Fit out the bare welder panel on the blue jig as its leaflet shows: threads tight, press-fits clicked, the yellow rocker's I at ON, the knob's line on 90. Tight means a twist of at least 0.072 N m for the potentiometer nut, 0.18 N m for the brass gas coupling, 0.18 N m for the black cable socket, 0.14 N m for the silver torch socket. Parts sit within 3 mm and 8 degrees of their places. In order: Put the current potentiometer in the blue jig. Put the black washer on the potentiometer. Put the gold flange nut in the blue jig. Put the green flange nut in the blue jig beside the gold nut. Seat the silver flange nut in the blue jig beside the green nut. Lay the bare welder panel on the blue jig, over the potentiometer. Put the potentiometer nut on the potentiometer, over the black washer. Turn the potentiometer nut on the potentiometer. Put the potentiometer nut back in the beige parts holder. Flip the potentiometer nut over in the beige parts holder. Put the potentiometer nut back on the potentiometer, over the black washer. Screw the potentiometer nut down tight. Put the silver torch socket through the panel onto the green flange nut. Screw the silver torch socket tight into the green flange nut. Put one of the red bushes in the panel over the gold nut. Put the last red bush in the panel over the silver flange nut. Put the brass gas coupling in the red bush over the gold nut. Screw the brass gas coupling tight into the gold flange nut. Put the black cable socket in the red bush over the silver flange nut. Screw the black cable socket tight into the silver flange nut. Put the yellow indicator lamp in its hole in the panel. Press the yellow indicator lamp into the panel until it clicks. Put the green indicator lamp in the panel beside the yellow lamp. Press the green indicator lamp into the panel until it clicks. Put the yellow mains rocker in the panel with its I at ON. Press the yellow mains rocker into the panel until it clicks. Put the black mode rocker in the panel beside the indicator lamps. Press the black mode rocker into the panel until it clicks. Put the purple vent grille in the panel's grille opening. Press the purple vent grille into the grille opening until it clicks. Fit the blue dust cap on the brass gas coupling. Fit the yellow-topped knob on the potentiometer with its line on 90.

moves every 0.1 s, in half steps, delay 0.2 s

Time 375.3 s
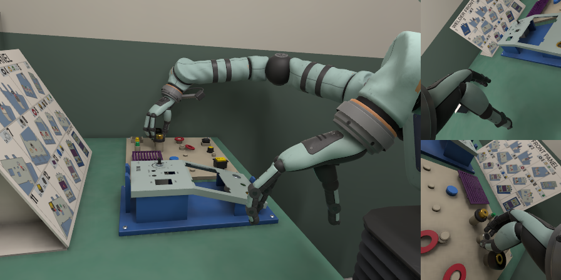C517 R468568465500600500428500431016t513524605i520553606m505553606e556515488 L529549333500600500600500498081t513510603i517412605m503412605e582498263

Rt503521493i498493497m500492496
Rt503521493i498491497m499491496
R504492499i498490497m499490496
R504486499t502519493
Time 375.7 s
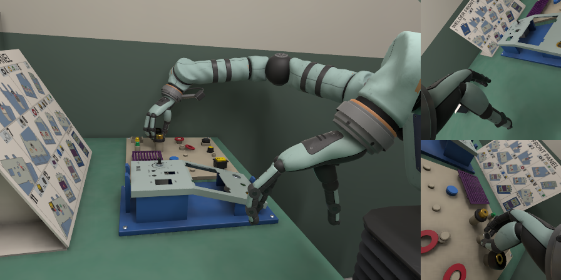C517 R468568466500600500428500431013t513527604i520553605m505553605e556515488 L529549333500600500600500498081t513510603i517412605m503412605e582498263

R504480497
R504476497
R502472498
R503466495500498500500
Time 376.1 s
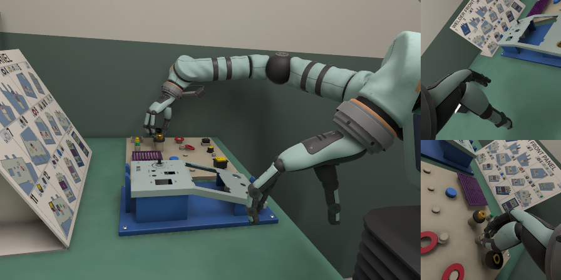C517 R468565466500600500428500431013t513527604i520553605m504553605e556514489 L529549333500600500600500498081t513510603i517412605m503412605e582498263

R513460485502484502500
R523454475505470503500
R530458465505464503500
R532470459505462503500
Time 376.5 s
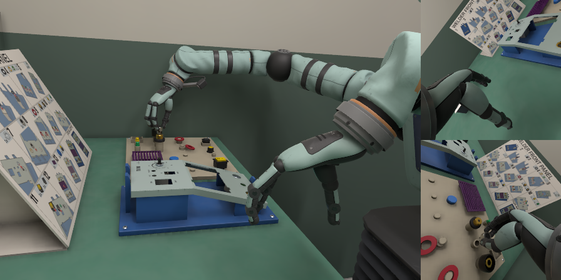C517 R469558464499600501434500425013t513527604i520553605m504553605e556512488 L529549333500600500600500498081t513510603i517412605m503412605e582498263

R536482454503462504500
R539492453503462504500
R539498453505462503500
R539500451505462503500t501518493
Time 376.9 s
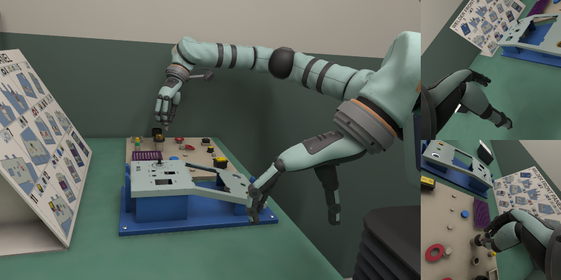C517 R476553455495600504458501409013t513527604i520553605m504553605e557510489 L529549333500600500600500498081t513510603i517412605m503412605e582498263

R541500449504462501500
R539500449502462502500
R539500451503462504500
R539500453505462503500
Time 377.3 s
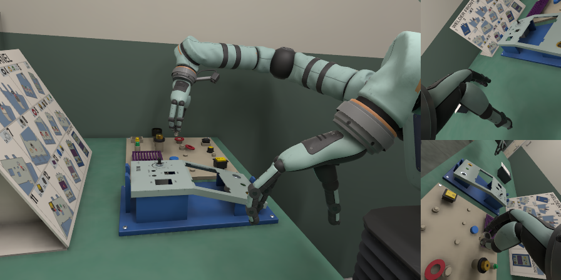C517 R483553445491599505482504402013t513527604i520553605m504553605e558511489 L529549333500600500600500498081t513510603i517412605m503412605e582498263

R539498453505462503500e487496486
R539498451503462504500
R539498451503464504500
R539500453504464501500
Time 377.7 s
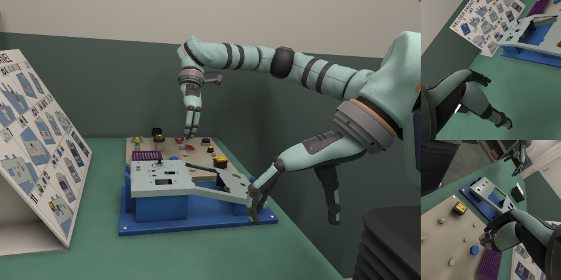C517 R491554435487599505511507401013t513527604i520553605m504553605e557510488 L529549333500600500600500498081t513510603i517412605m503412605e582498263

R539500453504462501500
R537500454505462503500t500518493i499489496
R539500451505462503500
R539498451503462504500
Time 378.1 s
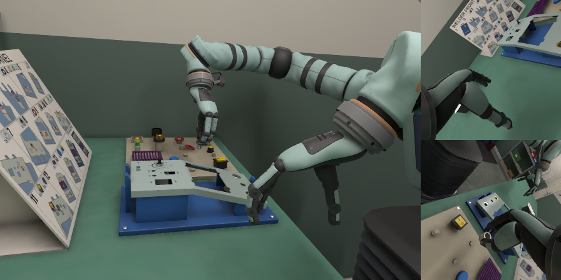C517 R500555423483598504542511410013t513527604i520553605m504553605e554510486 L529549333500600500600500498081t513510603i517412605m503412605e582498263

R537498454503462504500
R537500454505464503500
R539500453505464503500e477496466
R539500453503462504500
